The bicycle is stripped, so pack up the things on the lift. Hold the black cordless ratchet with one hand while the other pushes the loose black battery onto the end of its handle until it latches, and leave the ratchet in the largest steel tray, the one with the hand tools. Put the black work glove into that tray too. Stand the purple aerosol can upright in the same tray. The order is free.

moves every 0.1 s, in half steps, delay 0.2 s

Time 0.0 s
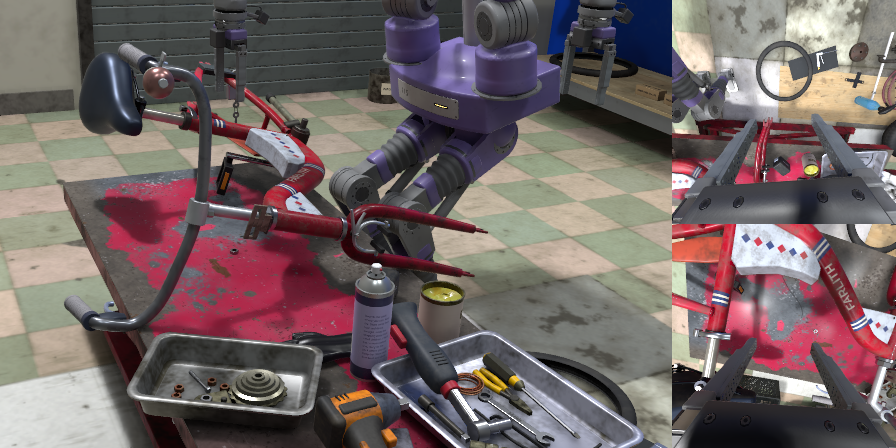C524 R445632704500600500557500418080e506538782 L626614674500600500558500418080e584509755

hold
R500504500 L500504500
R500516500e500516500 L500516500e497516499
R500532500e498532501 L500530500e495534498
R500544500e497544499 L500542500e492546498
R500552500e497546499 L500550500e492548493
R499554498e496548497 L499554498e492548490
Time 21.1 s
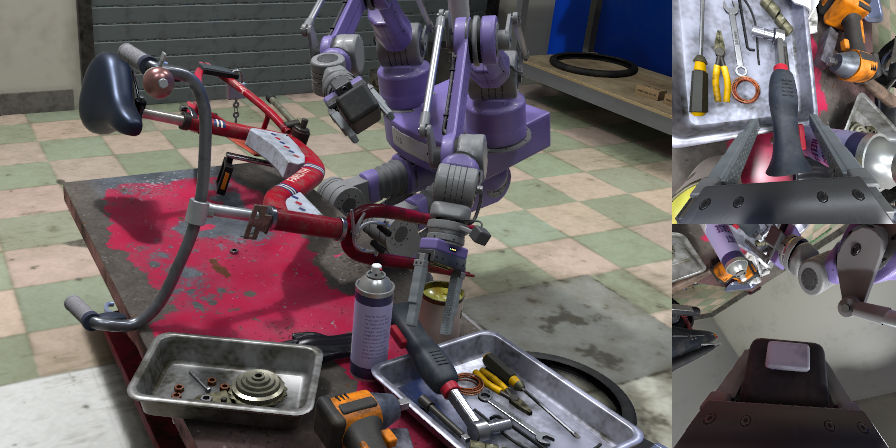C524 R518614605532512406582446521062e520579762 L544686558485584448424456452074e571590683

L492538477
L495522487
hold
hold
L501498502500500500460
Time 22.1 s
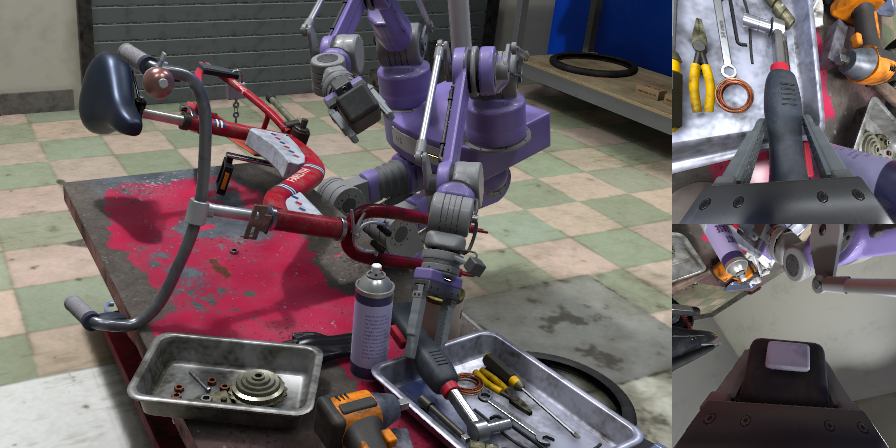C524 R518614605532512406582446521062e520579762 L542696551484584448424456452054e571604678

L500498500500500500490
L500498500500500500490
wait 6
L500496500
hold
hold
L515474498
L529450495
L540430498499496503500
L540420505499492507500
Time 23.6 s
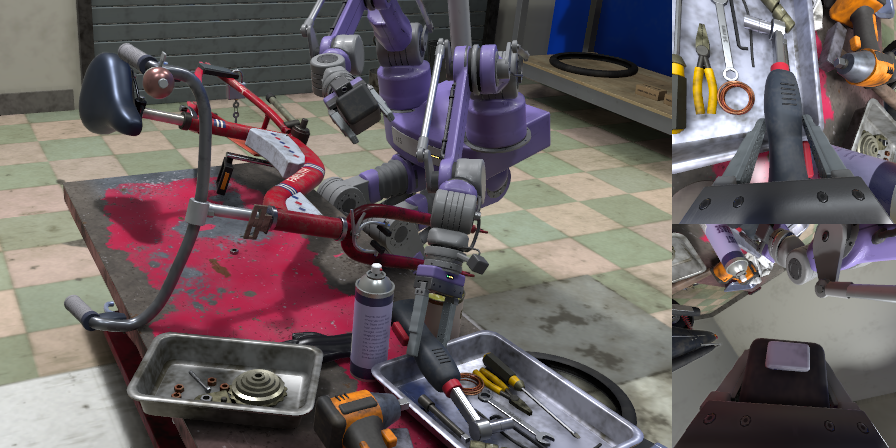C524 R518614605532512406582446521062e520579762 L543695551484584448424456452054e572603678

L528422521499486514500
L511430537496480523500
L498440547497476527500
R499498503 L495448549498474529500
L494452547499474528500
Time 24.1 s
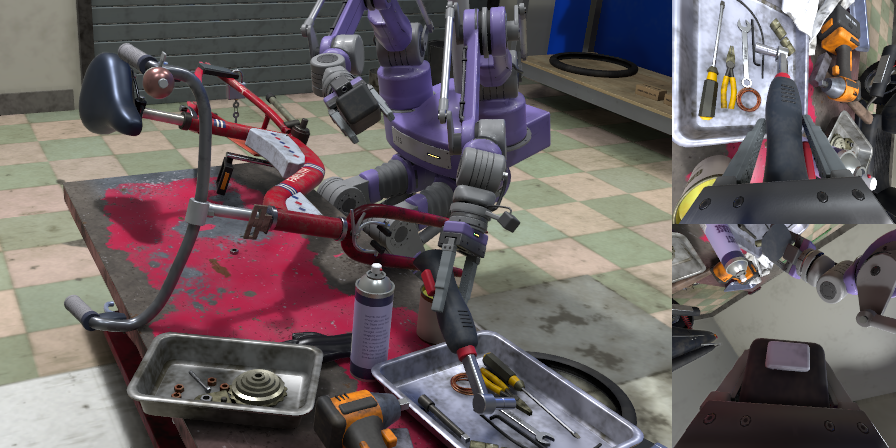C524 R518614605532512406582446521062e520579762 L551675556479581445437446444053e575586684

L494452547499474528500
R506498499 L494450547498476529500
R515498498 L494450547498476529500
R521498497 L494452547499474528500
R522500499 L492452548499474528500
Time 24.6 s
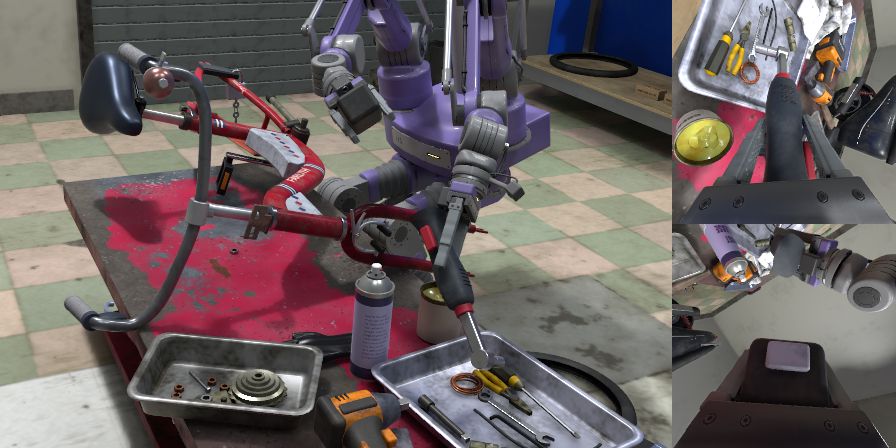C524 R518614605532512406582446521062e520579762 L549662569472574438469432433053e575569696

R522500499503500501500 L495452549498476529500
R521498497 L494450547498476529500
R520498498 L494450547497474527500
R518500499 L494452547498474526500
R517498497 L495458541497480524500
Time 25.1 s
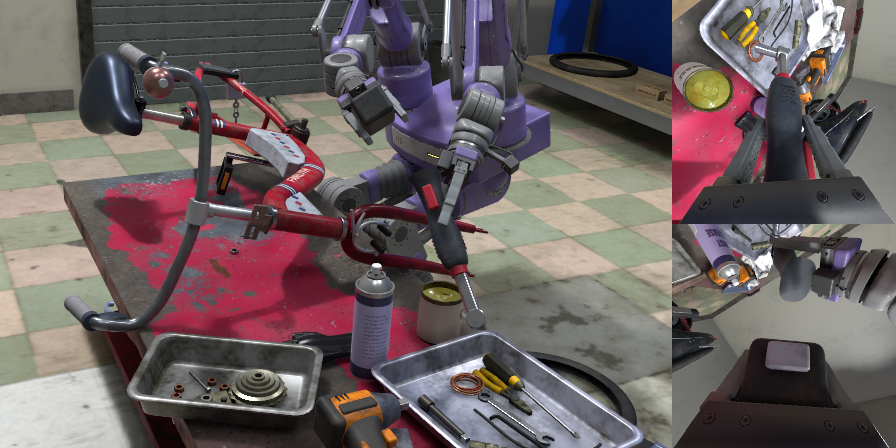C524 R524614604532513406582446520062e522578761 L547650581470566431506429430053e575557710

R514498497 L497466531497484520500
L498480517499490510500
R501500502 L499492507
hold
R501498502
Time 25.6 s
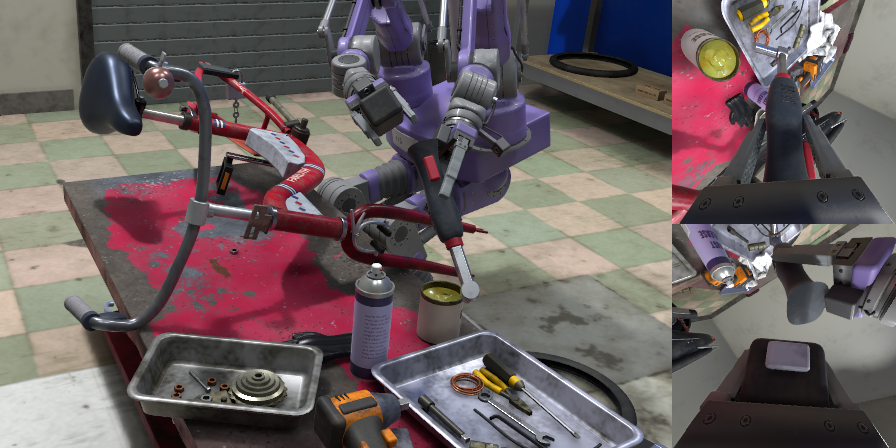C524 R528615603532513406582446520062e524578761 L546642590470560426528431433053e576550721

L501496502498500501500
hold
hold
L500496500
R499498503
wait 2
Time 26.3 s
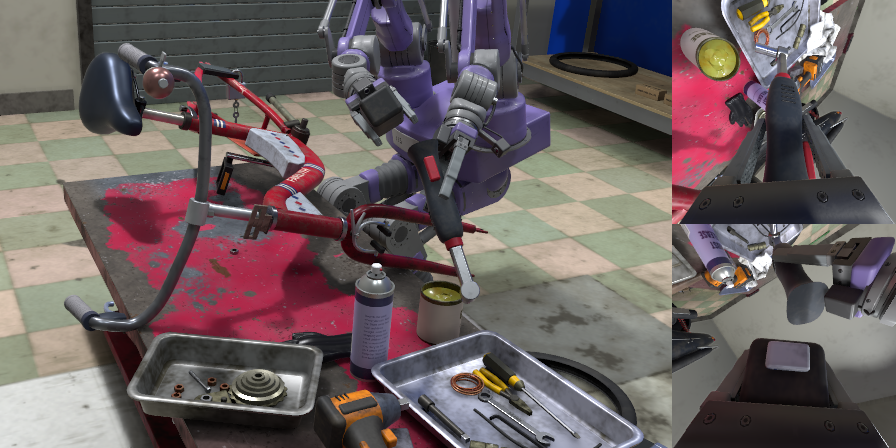C524 R528615604532513406582446520062e524578761 L546642589470560425528431433053e576550721

hold
R506518503
R515538506
R515540503
R511530496500500500500
R508522489 L501496502
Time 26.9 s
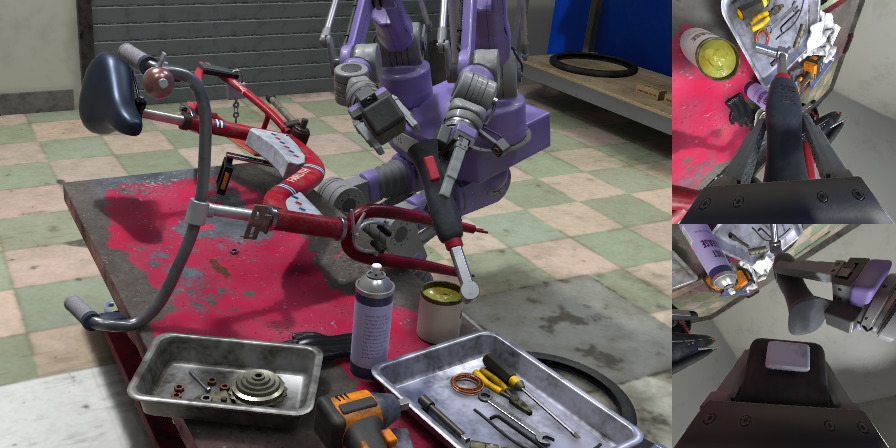C524 R529620604532513406582446521062e524578761 L546642589470560425528431433053e576550721

R502516487
R493508488
R483506486
R479506487
R479506487
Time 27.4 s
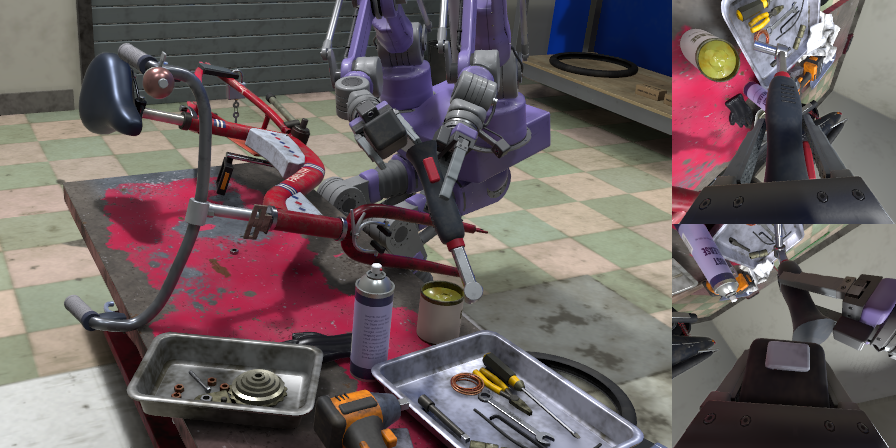C524 R530625601532512406581446521062e524583758 L546642589471560425528431434053e575550721

R479500491
R481492499
R488476511
R500460521
R520456519
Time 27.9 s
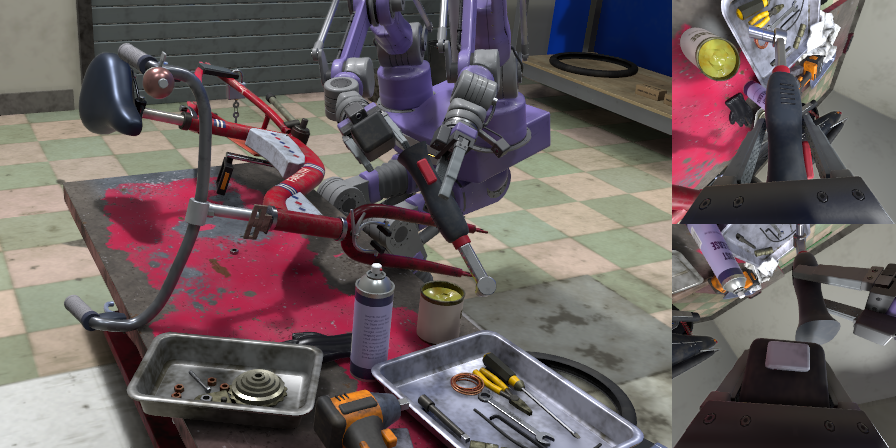C524 R524624599532513406582446521062e523587756 L546642590470560425528431433053e576550721

R533460514
R524476507
hold
R500498500
hold
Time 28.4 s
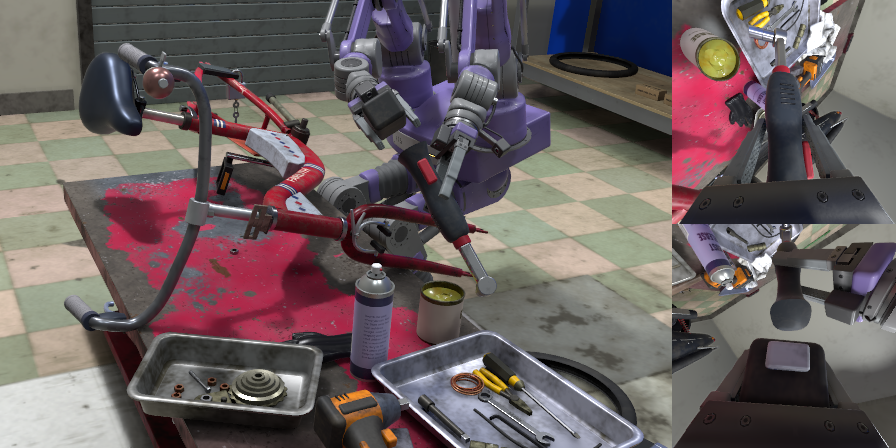C524 R529616603532513406582446520062e524579760 L546642590470560425528431433053e576550721

R503500501499500503500
R512506500493498508500
R522512499490496515500
R524516498489496517500
R521516497492496514500
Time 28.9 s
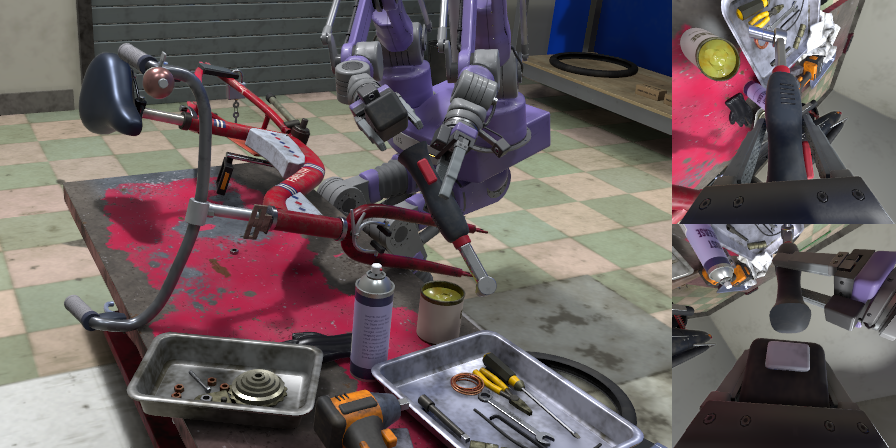C524 R530617603532511406584451523062e524579760 L546642590470560425528431433053e576550721

R517516493495496507500
R514516488
R509514488502498499500
R503510489503496496500
R495506491503492494500
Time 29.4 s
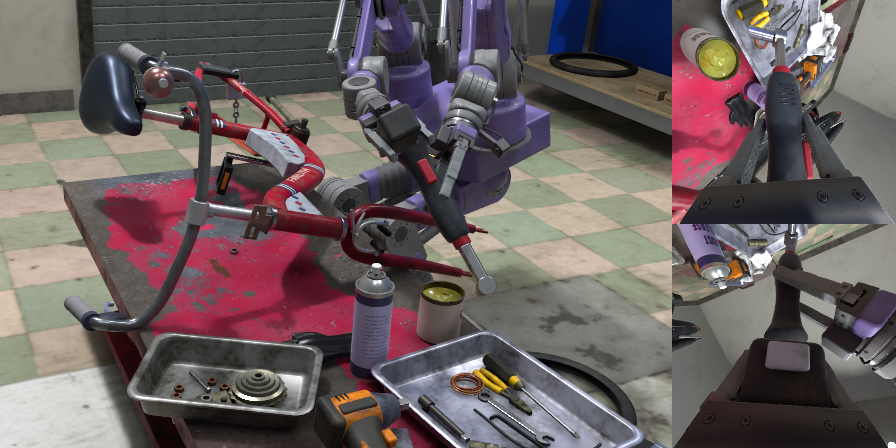C524 R536622600534508406587459528062e526583757 L546642589470560425528431433053e576550721

R491504491505488488500
R489502492505488488500
R493502495504490491500
R498500501501498497500
R500498504499504503500
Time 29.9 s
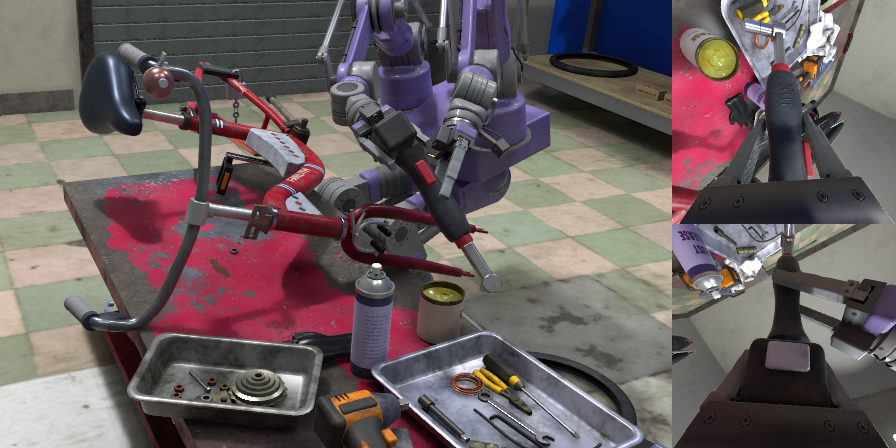C524 R534623598543509410580451534062e524591754 L546642589470560425528431433053e575550721

R503496505
R501496502499502503500
hold
hold
R507504496499498503500
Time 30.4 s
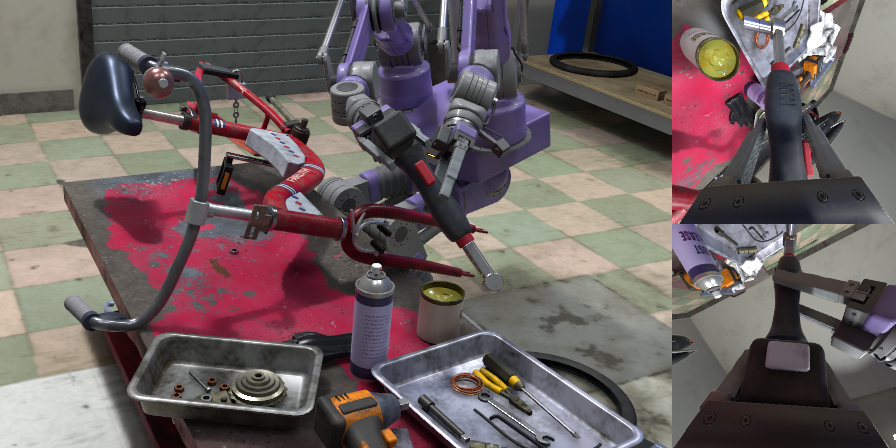C524 R534623598542508410581452533062e524590754 L546642589470560425528431433053e576550721

R513508490498498505500
R513508490
R510508492
R509508495
R512510493
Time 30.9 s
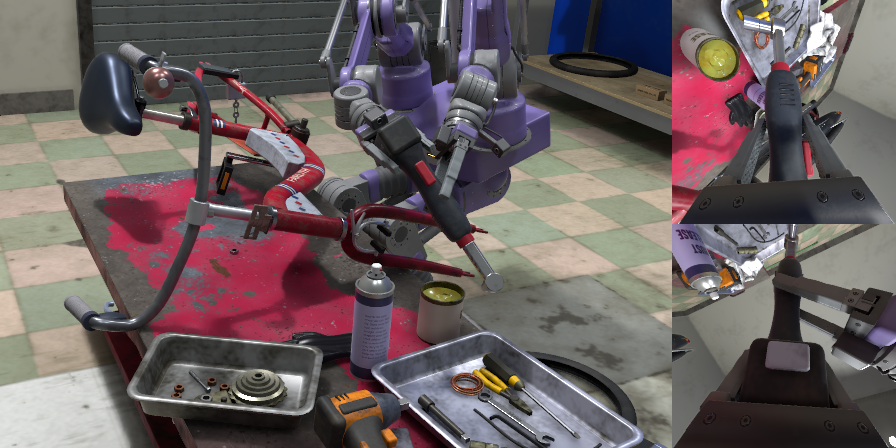C524 R536625596542509410582454534062e525593752 L546642589470560425528431434053e576550721

R513512490
R515512490
R515512490 L496494505
R516510491 L497490506
R514508492
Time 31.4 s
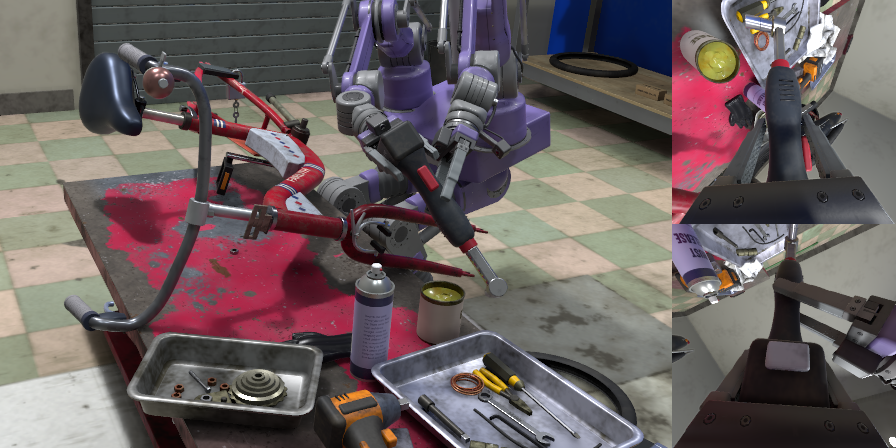C524 R538627595542509410582454534062e526595751 L547643589471560425528431433053e575550721

L495490507
hold
hold
R503498501
R500494504
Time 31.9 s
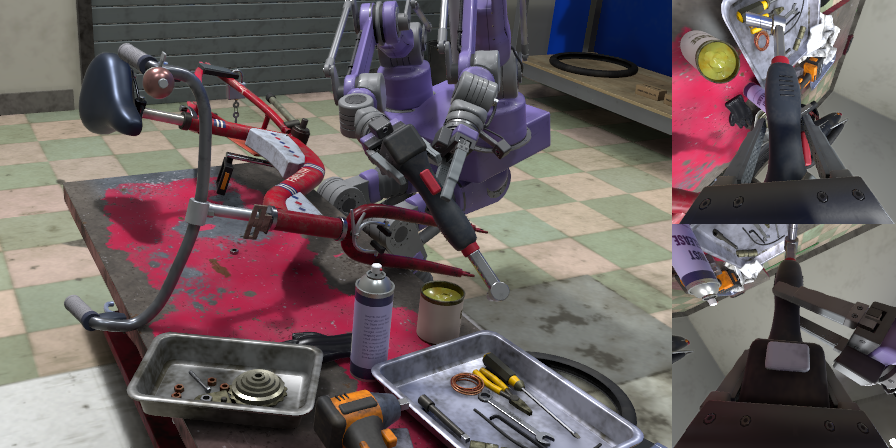C524 R539628594542509410582454534062e526597751 L547643589471560425528431433053e575550721

R497490506
R497488506
R496490505
hold
hold
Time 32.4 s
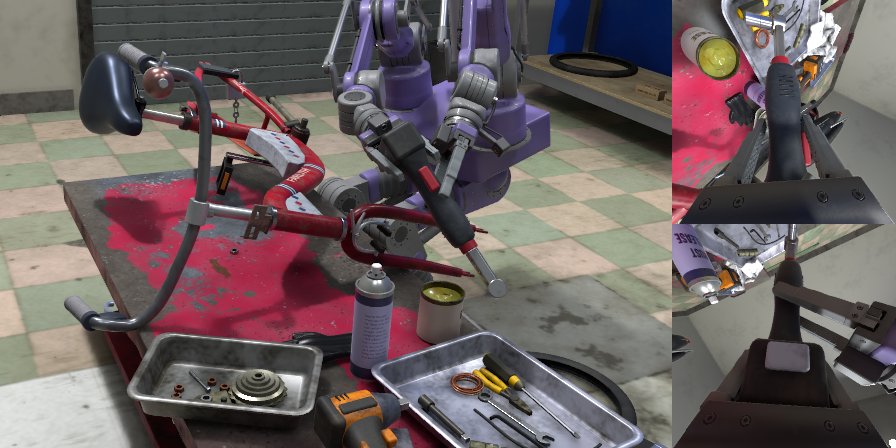C524 R538627595542509410582455534062e526595751 L546641590470560426529431433052e576550722

R501498502
R503500498499500498510
R502502499499500498508
R498500501
R497500502
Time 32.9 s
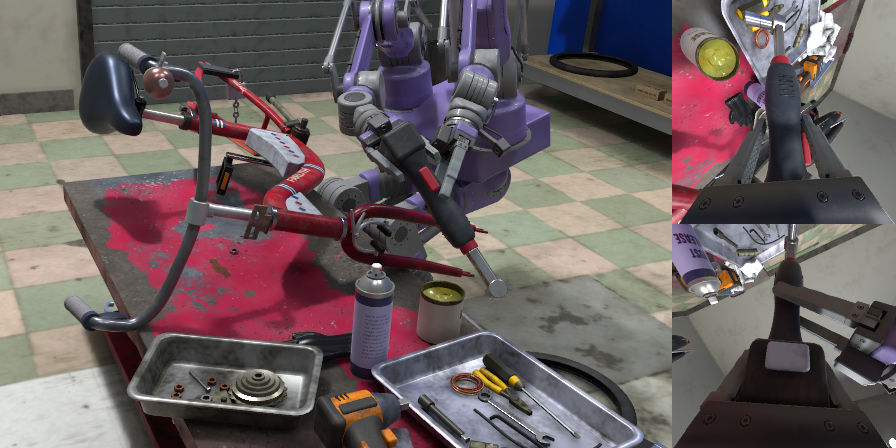C524 R538627595542509410582454534066e526596751 L546642589470560426528431433052e576550721

hold
hold
R489496526
R476494552
R465492572
R461490583
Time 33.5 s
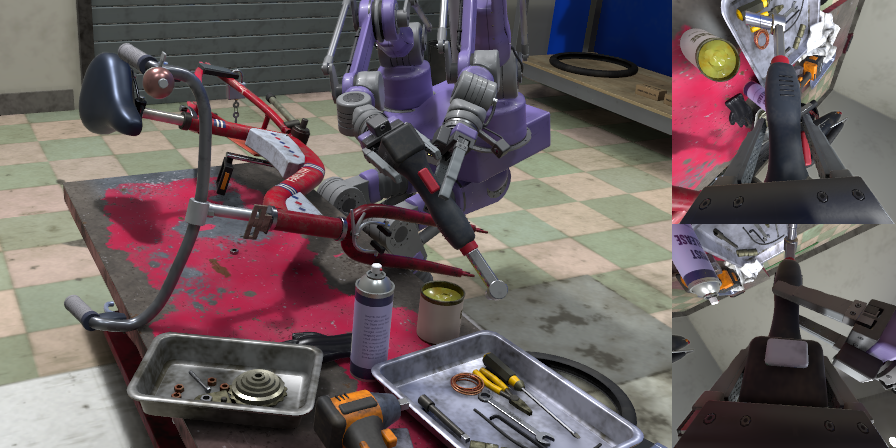C524 R538628595542509410582454534070e525593752 L546642589470560425528431434052e575550721

R456488586500498500500
R450484583501496502500 L502496499
R438474566501494502500 L514506483494504497500
R427464550501494502500 L527516462487508493500
R422458536502492503500 L542528440481512490500
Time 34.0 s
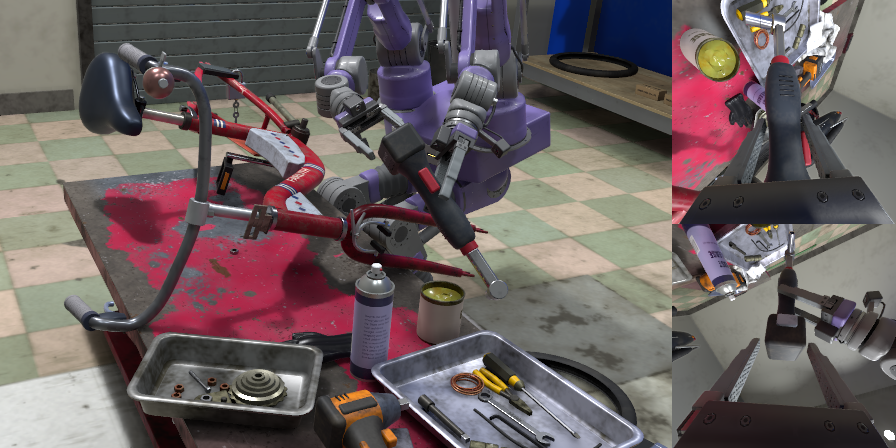C524 R525625618543509410582454535070e519575765 L546642589470559425528431434052e575550721

R420456533502490503500 L552536428476514486500
R419456531502492503500 L558538422475516484500
R419454531502492503500 L558540422475516484500
R419454531499492503500 L558540422473516485500
R421456530499492503500 L555540422473516485500
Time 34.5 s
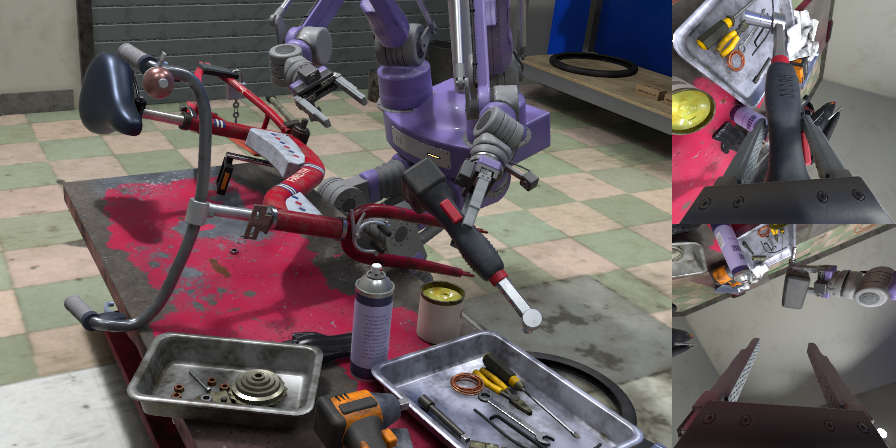C524 R504614629549512414580456540070e512570773 L557651573467549419512417445052e578560704

R432462526501492502500 L555540422473516485500
R447470520501494502500 L556542423476516486500
R470484512 L548546434479514487500
L538550449481512490500
L523556471487508493500
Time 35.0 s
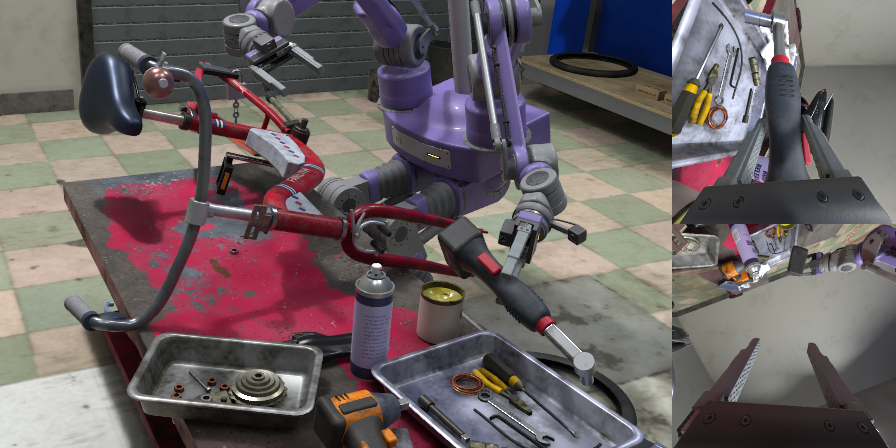C524 R486604636554514417579457544070e505573774 L571662553460534415494407465052e587582683

L509560488494504497500
L498554501
L496546505
L496536505
L499528503502500499500
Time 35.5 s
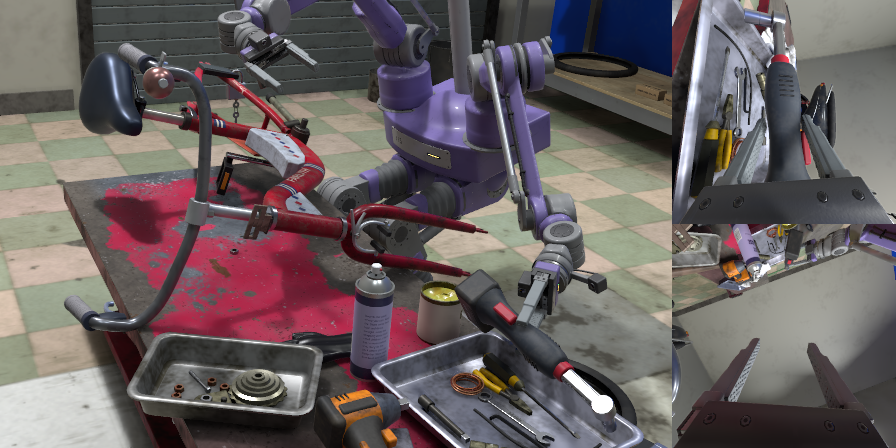C524 R484603636555514418579457545070e504574774 L579680543456527415484404478052e593602674

L498516501504500491500
L493506499506502483500
L485504497509506475500
L483506498512506468500
L483506498515506464500
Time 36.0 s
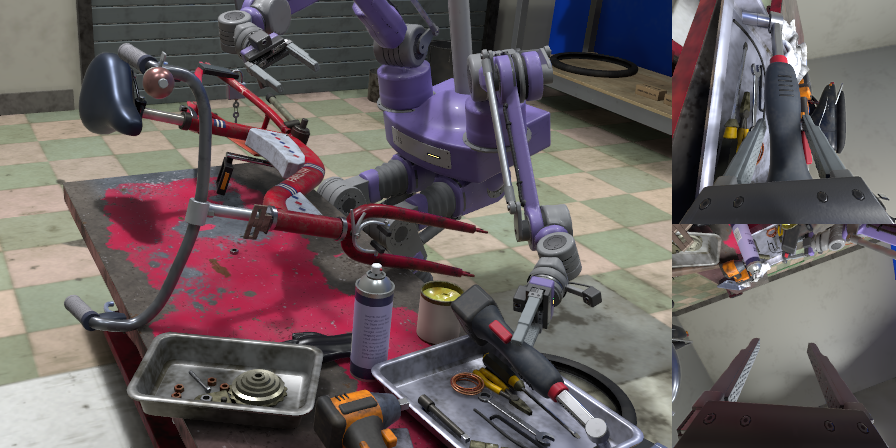C524 R484602637555514418579458545070e504574774 L578687543457534416479406473053e592605674

L485506497515508464500
L486508496515506464500
L488510495516506466500
L486510496517506468500
L489510497517506468500
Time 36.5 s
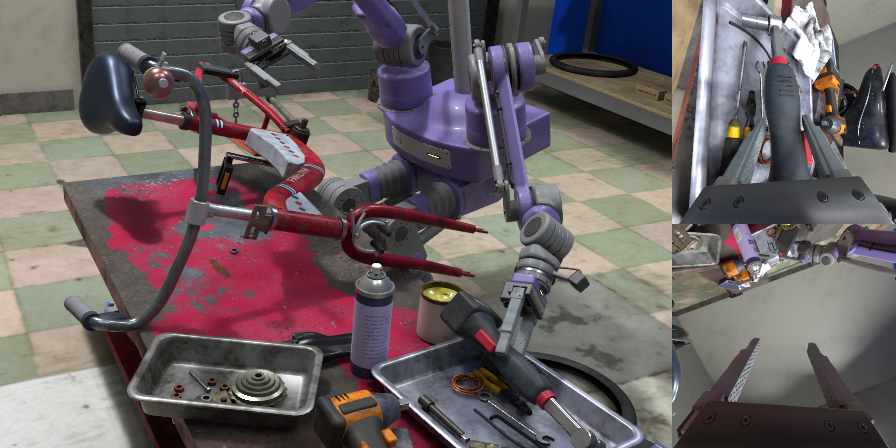C524 R484602636555514418579458545070e504574774 L574690542467559426451422460053e588601675

L490512499517506468500
L490512499516506471500
L490510499515506473500
L493506499512504477500
L496504500508504482500
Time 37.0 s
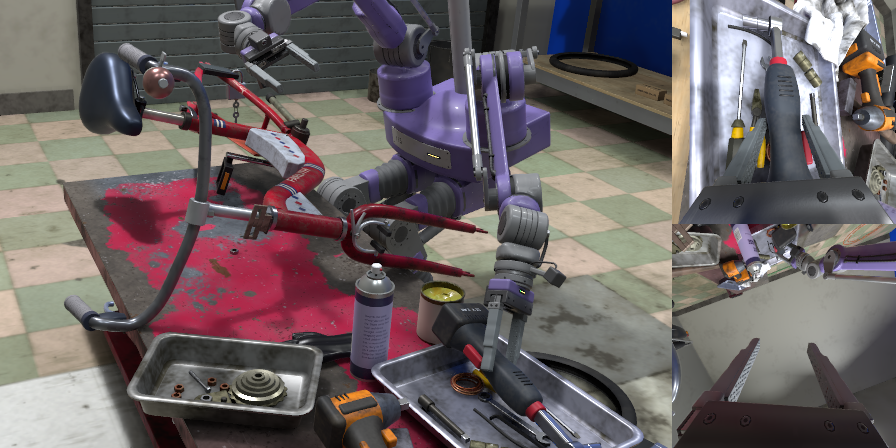C524 R484602636555514418579458545070e504574774 L571695541484578440429449452053e584607674

L497502499507502487500
L498500501503502494500
hold
L498498501
hold
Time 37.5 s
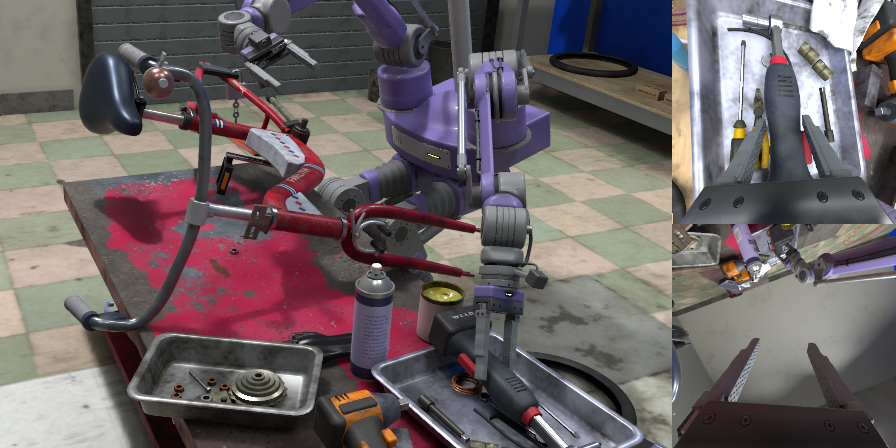C524 R484603636555514418579458545070e504574774 L570697540496585448421465450053e582616673

L497502499498500501510
hold
hold
hold
L501496502
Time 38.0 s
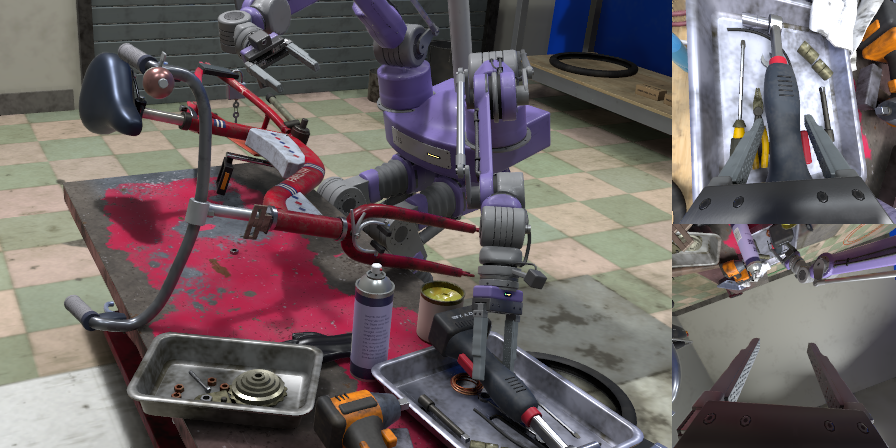C524 R484602637555514418579458545070e504574774 L570697540496585447420466450059e582616673

L502480512
L502460524501500502518
L502442536502498503500
L499432539503494505500
L489438534507486512500
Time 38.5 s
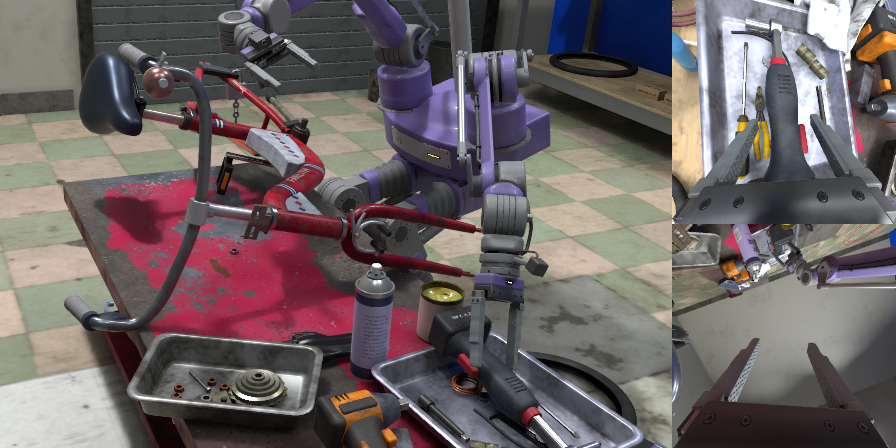C524 R484602637555514418579458545070e504574774 L570691544495585447421464450080e581608674

L480448525512480521500
L476454518512478525500
L477458517512476525500
L476460515511476524500
L476462515511478524500
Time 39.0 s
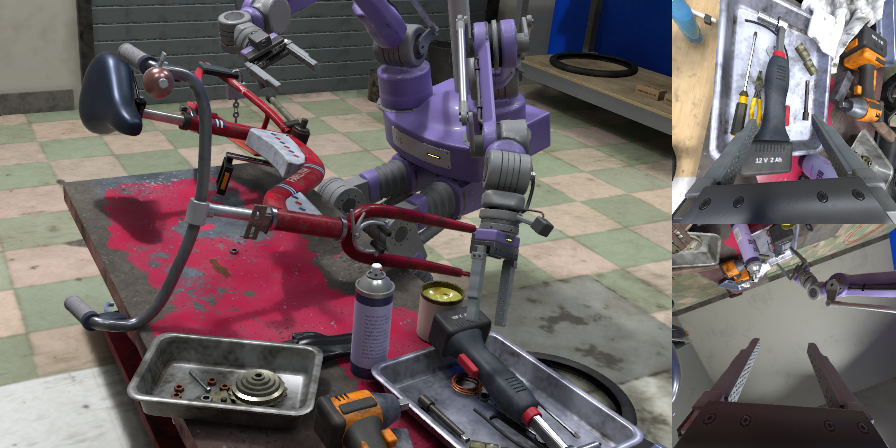C524 R484602637555514418579458545070e504574774 L565676552489587453437457436080e580591680

L475466516510478526500
L475468516510476526500
L475472516512476525500
L475474516512478525500
L476476515511478524500
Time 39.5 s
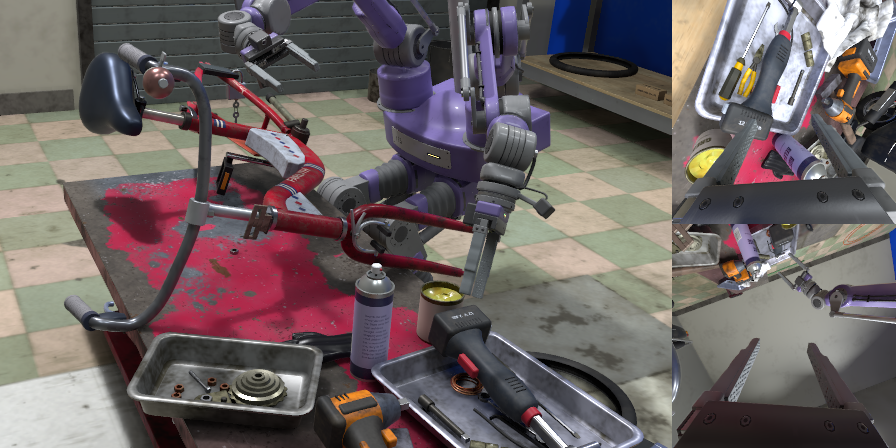C524 R484602637555514418579458545070e504574774 L558666556478588458464452420080e580585683

L476480515511476524500
L474484515512476525500
L474486515510478526500
L475488516510478526500
L475490516511476524500
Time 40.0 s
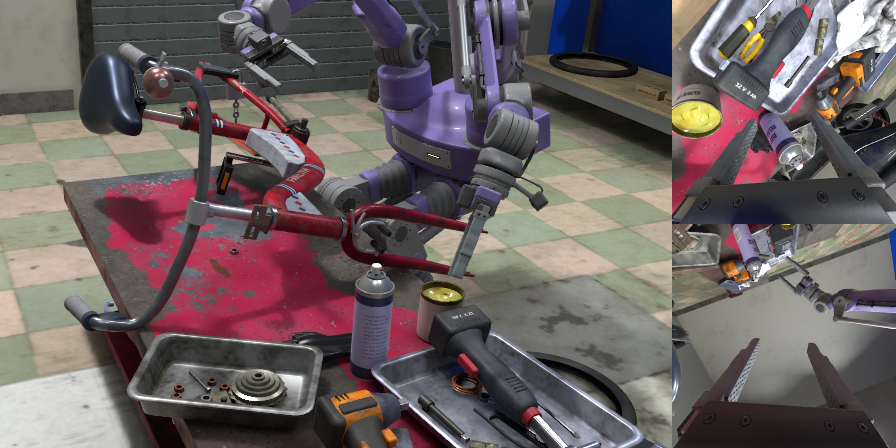C524 R484602637555514418579458545070e504574774 L552661560466585461494456410080e580581685

L476494514511476524500
L476498514512478525500
L476500515512478525500
L476502515512476525500
L476506515511476524500
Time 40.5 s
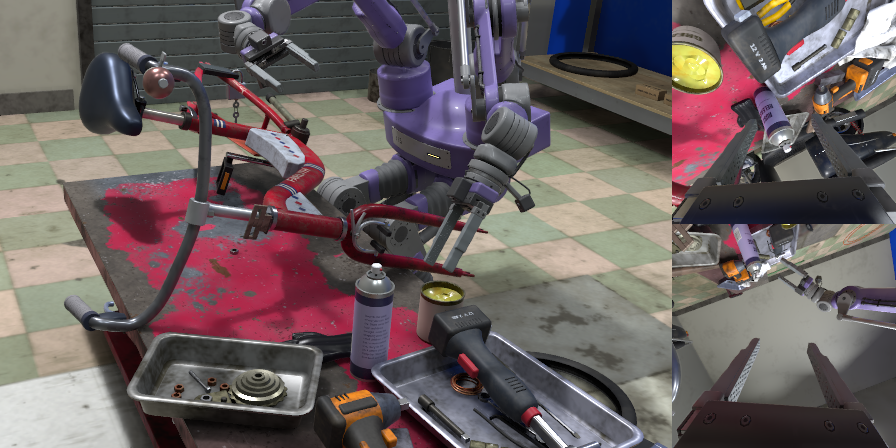C524 R484602637555514418579458545070e504574774 L545659564455580460524468408080e579578688

L476508514511478524500
L476510514512478525500
L476514514512476525500
L475516512511476524500
L473520508510478522500
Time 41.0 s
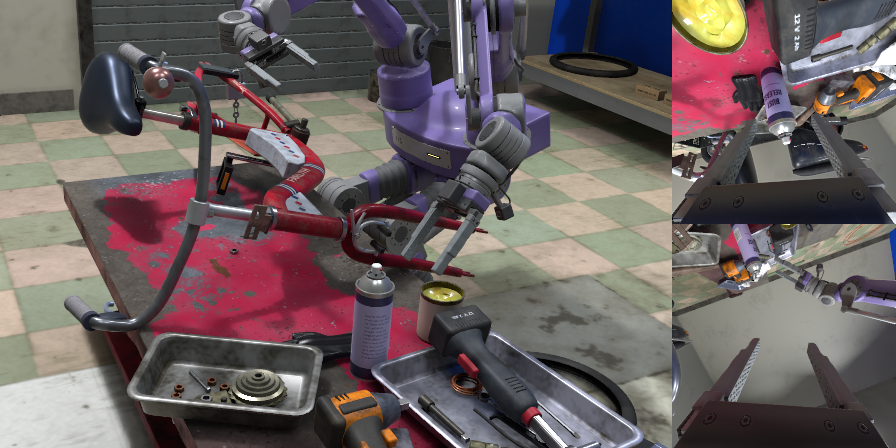C524 R484602637555514418579458545070e504574774 L538661568446573457549486414080e578575689

L468530495507486517500
L465538483503492510500
L476526486
L491508496
L500500500500500500500
